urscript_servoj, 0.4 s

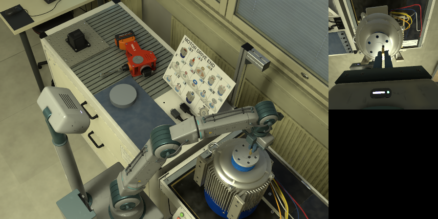R joints 25 20 -4 62 1 99 -28, 503 -237 478, 0 0 -100, -3 -100 0, 7. Torso joints 596. Base. Camera -273 -620 1798, 38 45 -81, 78 -63 2
servoj([0.4434, 0.3407, -0.0715, 1.0820, 0.0195, 1.7210, -0.4823])
rq_move(239)
set_torso([0.596])
set_base([0.000, 0.000, 0.0000])

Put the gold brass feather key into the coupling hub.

servoj([0.4421, 0.3322, -0.0716, 1.1283, 0.0189, 1.6835, -0.4818])
rq_move(255)
set_base([0.000, 0.000, 0.0004])
